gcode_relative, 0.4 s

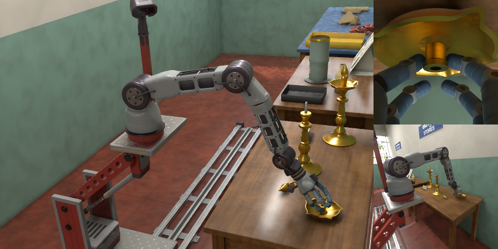R 966 56 786, 68 -2 -74, 2 100 0, 22, tips 19 -19 147, 18 20 147, -18 14 145, -18 -14 145. Base. Camera 1136 -1491 1844, -40 82 -41, 91 41 -7

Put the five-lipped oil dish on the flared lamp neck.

G91 G1 X0.0 Y0.0 Z0.0 A0.0 B0.0 C0.0 S5.4
M100 (thumb) -0.9 18.3 -9.4
M100 (index) 0.0 -24.3 -15.2
M100 (middle) 0.0 -21.6 -12.7
M100 (ring) 0.0 21.4 -12.6
